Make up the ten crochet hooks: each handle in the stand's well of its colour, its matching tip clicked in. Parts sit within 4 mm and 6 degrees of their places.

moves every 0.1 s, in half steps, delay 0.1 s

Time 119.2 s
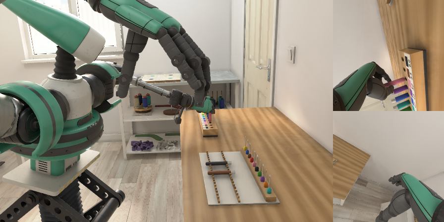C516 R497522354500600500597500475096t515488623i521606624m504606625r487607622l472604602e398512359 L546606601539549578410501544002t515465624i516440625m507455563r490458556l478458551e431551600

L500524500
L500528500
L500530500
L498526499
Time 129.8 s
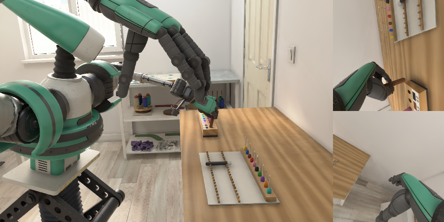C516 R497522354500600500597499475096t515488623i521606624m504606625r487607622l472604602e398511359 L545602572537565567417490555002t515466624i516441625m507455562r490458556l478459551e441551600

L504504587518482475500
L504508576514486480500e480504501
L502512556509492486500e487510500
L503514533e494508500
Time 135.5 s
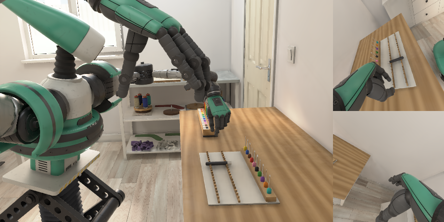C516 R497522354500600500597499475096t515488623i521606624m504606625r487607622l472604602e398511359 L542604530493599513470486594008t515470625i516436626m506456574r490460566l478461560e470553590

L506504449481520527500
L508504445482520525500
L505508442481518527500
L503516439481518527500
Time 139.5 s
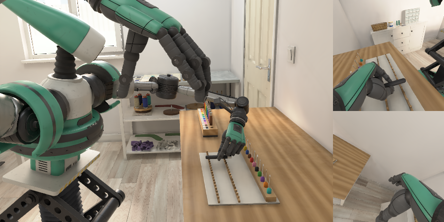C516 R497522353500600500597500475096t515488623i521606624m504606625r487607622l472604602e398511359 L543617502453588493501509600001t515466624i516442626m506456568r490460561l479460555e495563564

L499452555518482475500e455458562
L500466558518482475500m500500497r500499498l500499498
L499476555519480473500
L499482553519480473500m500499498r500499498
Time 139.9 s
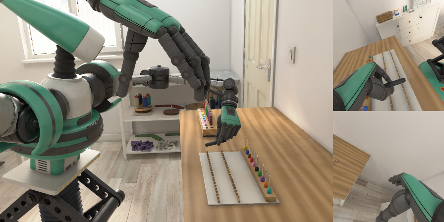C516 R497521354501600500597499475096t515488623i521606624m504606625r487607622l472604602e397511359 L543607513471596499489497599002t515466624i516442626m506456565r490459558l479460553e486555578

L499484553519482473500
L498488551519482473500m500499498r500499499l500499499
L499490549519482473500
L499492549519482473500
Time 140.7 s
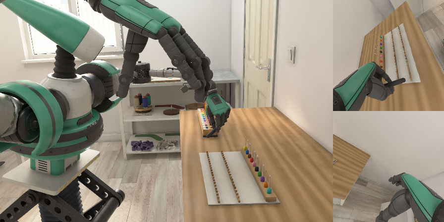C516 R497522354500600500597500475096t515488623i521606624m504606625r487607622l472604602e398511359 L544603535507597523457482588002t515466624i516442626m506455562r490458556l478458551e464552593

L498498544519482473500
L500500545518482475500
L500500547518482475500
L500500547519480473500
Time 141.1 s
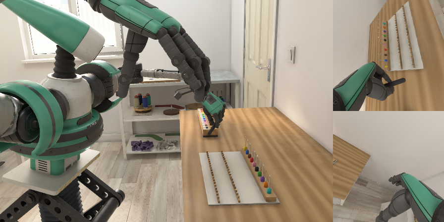C516 R497522354500600500597500475096t515488623i521606624m504606625r487607622l472604602e398511359 L545602545521590538442481579002t515466624i516442626m506455562r490458556l478458551e455552597

L499500549519480473500
L501500549519482473500
L503500550521482474500e471508508
L502500552521482474500
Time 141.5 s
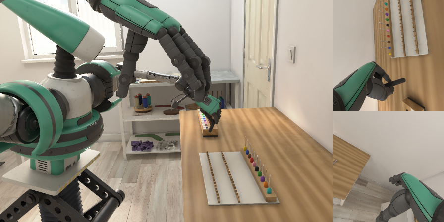C516 R497522354500600500597500475096t515488623i521606624m504606625r487607622l472604602e398511359 L545602556532579553428484567002t515466624i516442626m506455562r490458556l478458551e448551599

L502500556519480471500
L501500560519480471500
L502500565519482473500
L503504565518484475500
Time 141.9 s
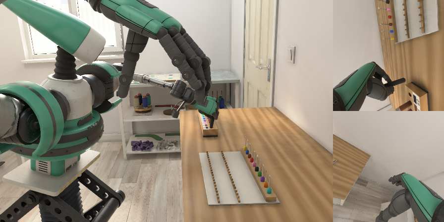C516 R497522354500600500597500475096t515488623i521606624m504606625r487607622l472604602e398512359 L546601569537563568416491554002t515466624i516442626m506455562r490458556l478458551e442552600

L504508563517484478500
L503514550512490485500
L501516530
L501514515
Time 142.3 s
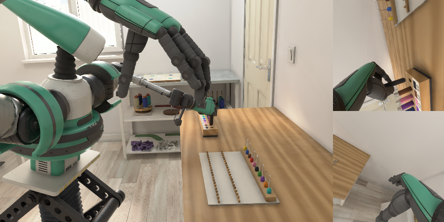C516 R497522354500600500597500475096t515488623i521606624m504606625r487607622l472604602e398512359 L546603582538549578410499544002t515466624i516442626m506455562r490458556l478458551e439552600

L500512504
L500506500500498500500
L500502500
hold
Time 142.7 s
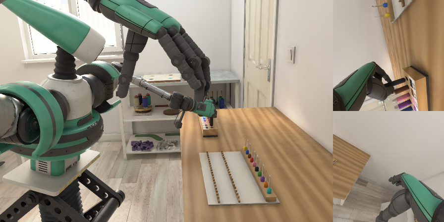C516 R497522354500600500597500475096t515488623i521606624m504606625r487607622l472604602e398512359 L546605583538548579410499544002t515466624i516442626m506455562r490458556l478458551e440552600

hold
hold
L502502501499502497500
L502504501498502495500
L499510502
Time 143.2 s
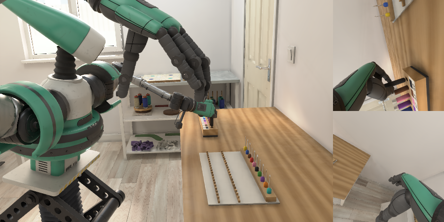C516 R497522354500600500597500475096t515488623i521606624m504606625r487607622l472604602e398512359 L547605583538549579410500544002t515466624i516442626m506455562r490458556l478458551e440552600

L499516502
L500524500
L501528498
L500530500
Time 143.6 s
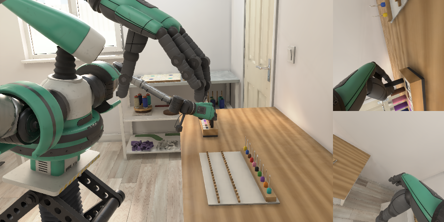C516 R497522354500600500597500475096t515488623i521606624m504606625r487607622l472604602e398512359 L547610584539548578410502544002t515466624i516442626m506455562r490458556l478458551e441552600

L500528500
L498516499
hold
hold
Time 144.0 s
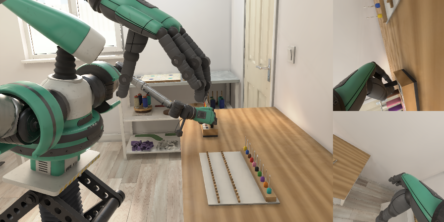C516 R497522354500600500597500475096t515488623i521606624m504606625r487607622l472604602e398512359 L547614584539548578410502544002t515466624i516442626m506455562r490458556l478458551e443553600

hold
Lt501495499i501505499
Lt501500500i500501500
Lt500501500i500499500
Lt500502500i500499500
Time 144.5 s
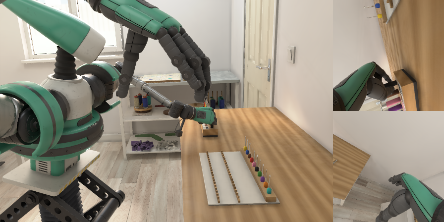C516 R497522354500600500597500475096t515488623i521606624m504606625r487607622l472604602e398512359 L547614584539548578410502544003t515467624i516441626m506455562r490458556l478458551e443553600

Lt500502500i500498500
Lt500502500i500497500
Lt500503500
Lt500501500i499496500m500501505r500500503l501502502
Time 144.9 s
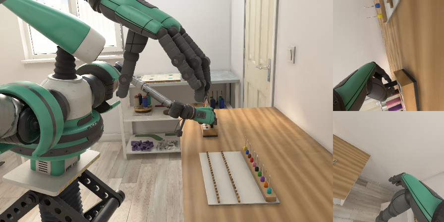C516 R497522354500600500597500475096t515488623i521606624m504606625r487607622l472604602e398512359 L547614584539548578410502544007t515469625i516440626m506455562r490458556l478458551e443553600

Li499498499m500501504r500501504l501502505
Lt500499500m500501508r500502507l500501504
L498496495m500500504l500501503
L494490487r500501504l500500502
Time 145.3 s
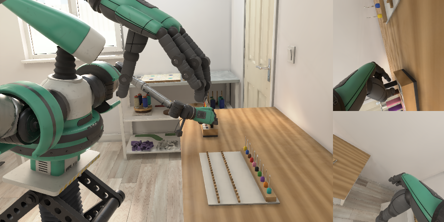C516 R497522354500600500597500475096t515488623i521606624m504606625r487607622l472604602e398512359 L547614584539548578410502544009t515470625i515437625m507456567r490459560l479460555e443553600

L487482472m500500502e495506502
L478470456r500500502l500500502
L476458438m500500502
L477448423m500500502r500500502l500500502
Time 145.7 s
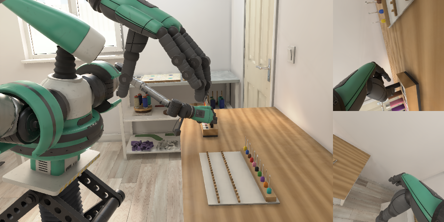C516 R497521354500600500597500475096t515488623i521606624m504606625r487607622l472604602e398511359 L545612579539548578410502544008t515470625i515436625m507456570r490460564l478460557e442553600

L485440413m500500502
L495436411l501500501
L500436415m499500502
L500440419
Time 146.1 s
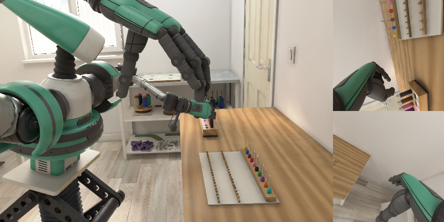C516 R497522354500600500597500475096t515488623i521606624m504606625r487607622l472604602e398511359 L541599561540549578410502544008t515470625i515436625m507456573r490460566l478461559e449553599

L501450430
L501460447
L499474468
L499488487
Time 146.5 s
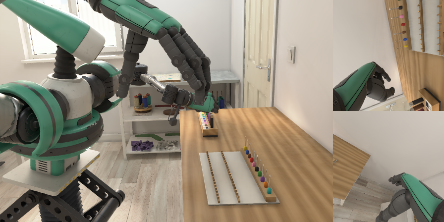C516 R497522354500600500597500475096t515488623i521606624m504606625r487607622l472604602e398511359 L541588546539548578410502544008t515470625i515436625m506456574r490460566l479461559e463553594

hold
hold
hold
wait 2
L502502501
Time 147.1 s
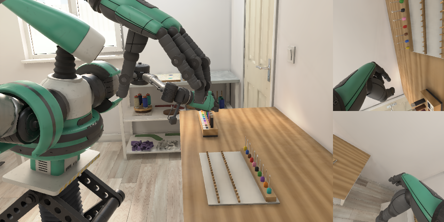C516 R497522354500600500597500475096t515488623i521606624m504606625r487607622l472604602e398511359 L541586544539548578410502544008t515470625i515436625m506456574r490460566l479461559e464553593

hold
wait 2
Lt500501500i500498501m500500501
Lt500510502i500488503m500499512
Lt499525502i502475502m499490532
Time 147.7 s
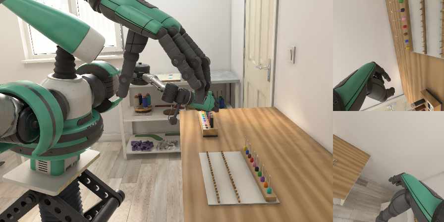C516 R497522354500600500597500475096t515488623i521606624m504606625r487607622l472604602e398511359 L541587544539548578410502544009t515470625i515435626m506457575r490460566l479461559e464553593

Lt500536499i505468499m498462546
Lt500533496i505470496m498440537
Lt501521496i507481496m501452518
Lm502471503
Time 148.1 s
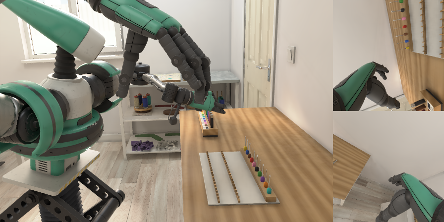C516 R497522354500600500597500475096t515488623i521606624m504606625r487607622l472604602e398511359 L541587544539548578410502544086t515507624i520399625m504412625r490460566l479461559e464553593

Lm502489500
hold
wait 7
Lt500493502i500505502m500502500
Lt500487502i500512502m500507500
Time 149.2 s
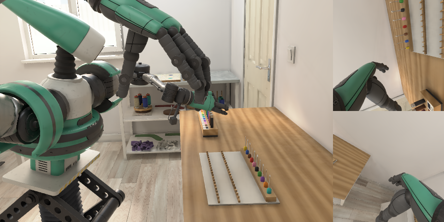C516 R497522354500600500597500475096t515488623i521606624m504606625r487607622l472604602e398511359 L541587544539548578410502544096t515513623i524394624m506394625r490460566l479461559e464553593

Lt500483501i500516501m500512500
L500498500m500512500
Lt499490500i500509500m500512500
Lt499489500i500511500m500512500
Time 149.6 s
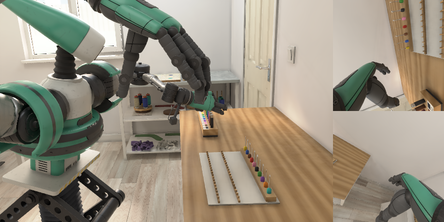C516 R497522354500600500597500475096t515488623i521606624m504606625r487607622l472604602e398511359 L541587544539548578410502544077t516498625i524408626m506403625r490460566l479461559e464553593

Lt500485500i500512500m500512500
Lt500487500i500511500m500512500
Lt500490500i500512500m500512500
Lt500491500i500512500m500512500
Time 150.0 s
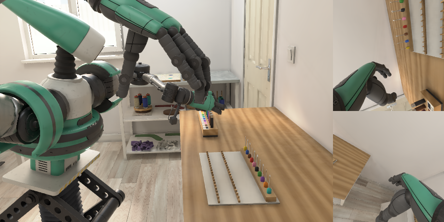C516 R497522354500600500597500475096t515488623i521606624m504606625r487607622l472604602e398511359 L541586544539548578410502544046t515482625i524422625m506419626r490460566l479461559e464553593

Lt500491500i500508500m500512500
Lt500497500i500506500m500505500
Lt500496500m500506500
Lt500497499i500503499m500502499r500500499
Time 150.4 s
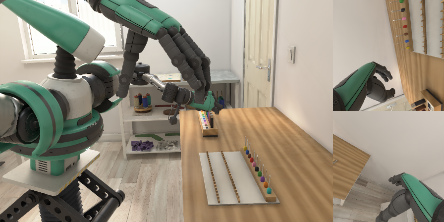C516 R497522354500600500597500475096t515488623i521606624m504606625r487607622l472604602e398511359 L541586544539548578410502544024t515472625i524434626m506433626r490460566l479461559e464553593

Lt500499500i500501500m500502500
Lt500498499i500502499m500501499
Lt501495498i499503499m500503499r500499498l500500499
Lt500499500i500501500m501500500r499500500l500500501
Lt500497500i500501500m500501500l500500499
Lt500494499i500502500m500503499r500500497l500500497
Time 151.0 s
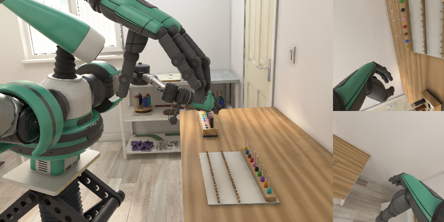C516 R497522354500600500597500475096t515488623i521606624m504606625r487607622l472604602e398511359 L541586544539548578410502544014t515467623i523439625m506437624r490460565l479461559e464553593

Lt500502501i500498501m500500501r500500501l500500501
Li500498501m500499501
Lr500500502l500500502 B499505501
Li500499500r500500501 B496516502
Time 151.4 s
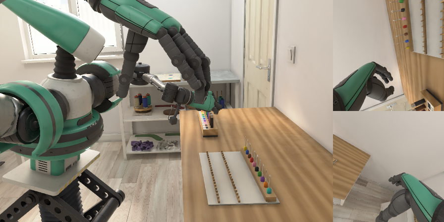C516 R497522354500600500597500475096t515488623i521606624m504606625r487607622l472604602e398511359 L541586544539548578410502544015t515468624i524437626m506437625r490460565l479461559e464553593

Lt500501500 B493528504
B491537505
B490540506
B490536505
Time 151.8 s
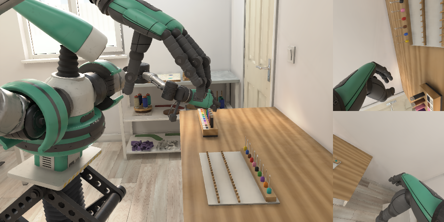C516 R498522361500600500597500476096t515488623i521606624m504606625r487607622l472604602e399511370 L541586552539548579410501543018t515470625i524436626m506436625r490460566l478461559e464553604

B493526504
L497496490500500500500 B497513502
hold
hold
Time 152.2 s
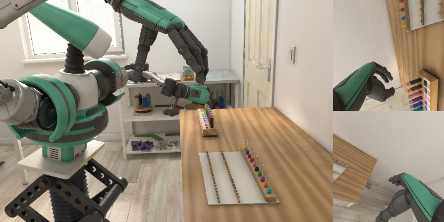C516 R499521380500600499597499478096t515488623i521606624m504606625r487607622l472604602e400511382 L539587571538549579409502542019t515470625i524436626m506436625r490460566l478461559e462553617

hold
hold
hold
hold
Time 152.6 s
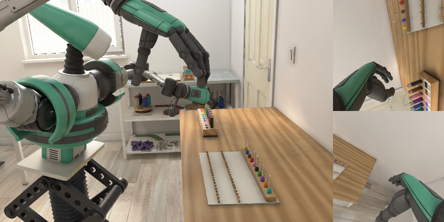C516 R500522377500600500597500478096t515488623i521606624m504606625r487607622l472604602e400511381 L540586569538549579409502542019t515470625i524436626m506436625r490460566l478461559e462553617

hold
hold
hold
hold
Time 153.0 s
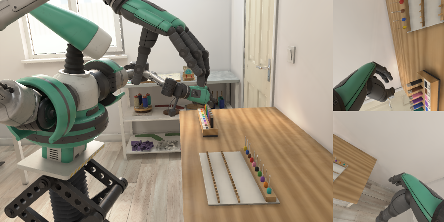C516 R500522378500600500597500478096t515488623i521606624m504606625r487607622l472604602e400511382 L540586569538549579409502542019t515470625i524436626m506436625r490460566l478461559e462553617

hold
L506504496499502504500
L517514485496504509500
L533524470492506514500
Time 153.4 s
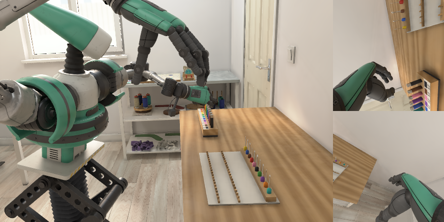C516 R500521378500600500597500478096t515488623i521606624m504606625r487607622l472604602e400511381 L540587569538549579409502542019t515470625i524436626m506436625r490460566l478461559e462553617

L546534456487510521500
L555542438483514528500
L560544420477514532500e566492458
L563540402470516533500e574488443
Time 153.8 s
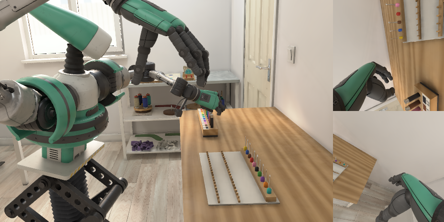C516 R500522378500600500597499478096t515488623i521606624m504606625r487607622l472604602e400511381 L549594560534561571413492549019t515470625i524436626m506436625r490460566l478461559e472553612

L561530384463516533500e573486436
L555520367459516533500e572486427
L550502354456516530500e565484423
L543490349454514525500e559484418
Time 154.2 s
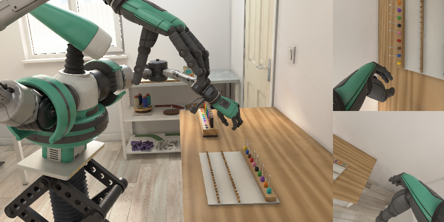C516 R500521378500600500597499478096t515488623i521606624m504606625r487607622l472604602e400511382 L561602536523583551422484561019t515470625i524436626m506436625r490460566l478461559e488550598

L538474350453510520500e550482417
L530468359454508518500e539482425
L524462374458506513500e529484434
L519458393464504509500e520486444
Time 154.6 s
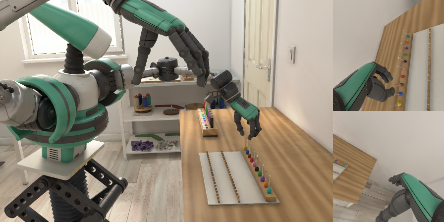C516 R500522378500600500597500478096t515488623i521606624m504606625r487607622l472604602e400511381 L569599503510598520429493570019t515470625i524436626m506436625r490460566l478461559e499547580

L514464417472502506500e517494453
L509474445480500503500e510496470
L504486474488500502500e503496486
hold
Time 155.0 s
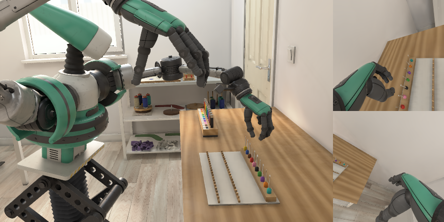C516 R500522378500600500597500478096t515488623i521606624m504606625r487607622l472604602e400511382 L572593485505600500431503572019t515470625i524436626m506436625r490460566l478461559e503545570

hold
hold
L500500500
L500508500
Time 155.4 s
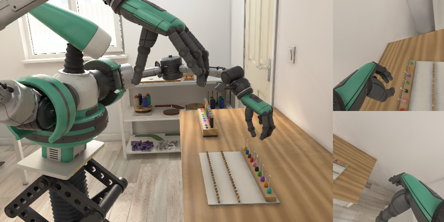C516 R500522378500600500597500478096t515488623i521606624m504606625r487607622l472604602e400511381 L572592483504600497431505572019t515470625i524436626m506436625r490460566l478461559e502544569

L498522499
L496538499
L496548499
L496548499
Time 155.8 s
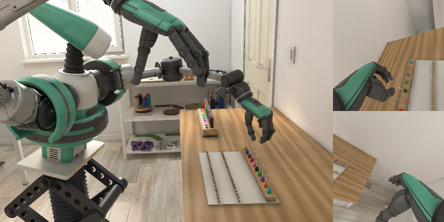C516 R500522378500600500597500478096t515488623i521606624m504606625r487607622l472604602e400511381 L572596483504600497431505572019t515470625i524436626m506436625r490460566l478461559e503546569

L496540499
L498524499
L499512502
L499502502
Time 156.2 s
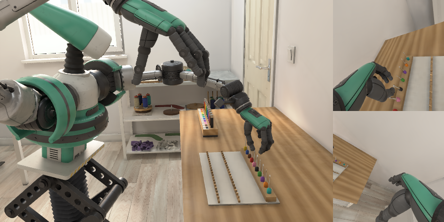C516 R500522378500600500597500478096t515488623i521606624m504606625r487607622l472604602e400511381 L571604483504600497431505572019t515470625i524436626m506436625r490460566l478461559e503550569

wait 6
L499498502
hold
hold
hold
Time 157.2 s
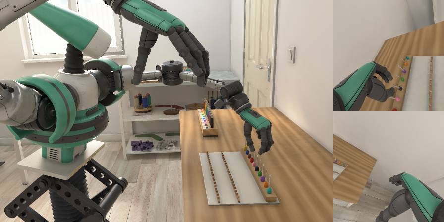C516 R500522378500600500597500478096t515488623i521606624m504606625r487607622l472604602e400511381 L571605483504600497431505572019t515470625i524436626m506436625r490460566l478461559e503550570

L500518500
L500540500502502501500e502510494
L500558500e503516493
L500560500
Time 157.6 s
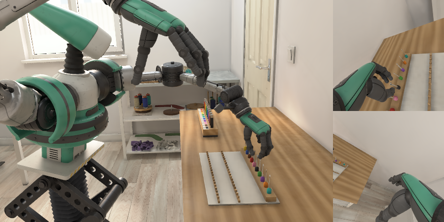C516 R500522378500600500597500478096t515488623i521606624m504606625r487607622l472604602e400511381 L571609483504600498431505572019t515470625i524436626m506436625r490460566l478461559e503551569

L500550500
L500536500
L497522501
L498512499
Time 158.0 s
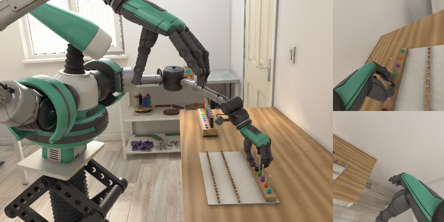C516 R500521378500600500597500478096t515488623i521606624m504606625r487607622l472604602e400511382 L571620483504600498431504573019t515470625i524436626m506436625r490460566l478461559e503556568

L500504500
hold
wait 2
Lt500494500i500506500m500505500
hold
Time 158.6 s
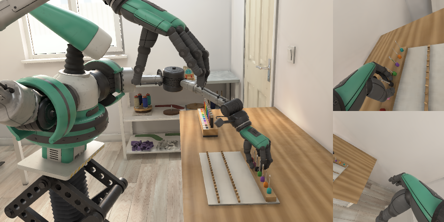C516 R500522378500600500597500478096t515488623i521606624m504606625r487607622l472604602e400511382 L571621483504600498431504573019t515470625i524436626m506436625r490460566l478461559e503556568

Li500506500m500506500
Lt500495500i500506500m500506500
Lt500499500m500506500
Li500501499m500503499
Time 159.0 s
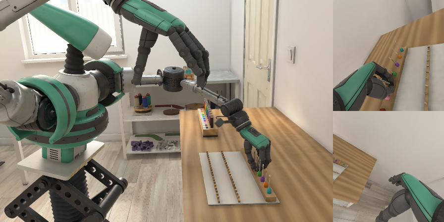C516 R500522378500600500597500478096t515488623i521606624m504606625r487607622l472604602e400511382 L571621483504600498431504573007t515465625i524442626m506442626r490460566l478461559e503556568

Lt501492497i499505498m500503498r500500499
Lt502484495i498507497m500505497r500500497l501500497
Lt502480492i498510496m500507496
Lt502481493r500500497
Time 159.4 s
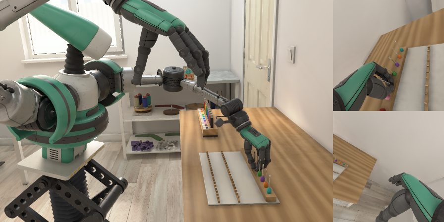C516 R500522378500600500597500478096t515488623i521606624m504606625r487607622l472604602e400512382 L571621483504600498431504573004t515464624i524444626m506444625r490460564l479461558e503556568

L500494500m499508496r500500497l501500498
L500488500i497510496r500500497l501500498
L500472500r500500497l500500498
L500456500r500500497l500500498
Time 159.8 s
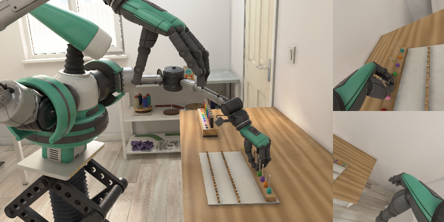C516 R500522378500600500597500478096t515488623i521606624m504606625r487607622l472604602e400511382 L571619483504600498431504573003t515463624i524444625m506444625r490460561l479461555e503556568

L499434502e500468504
L499416502r500499497l500499498
L497410512500496500500
L493420529500492500500
